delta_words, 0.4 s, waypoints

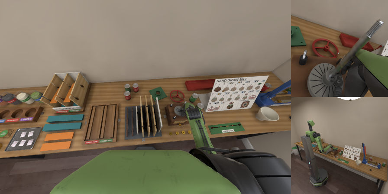R 296 703 309, -5 100 3, 49 0 87, 20, tips 17 22 106, 17 72 108, 6 43 74, -10 40 66. Base. Head 0 58. Camera 803, 0 85 53, 100 0 0

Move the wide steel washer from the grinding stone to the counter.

R down 2 tipaway 0 close 7t500503501i500498500m500500500r500500500 B500500500
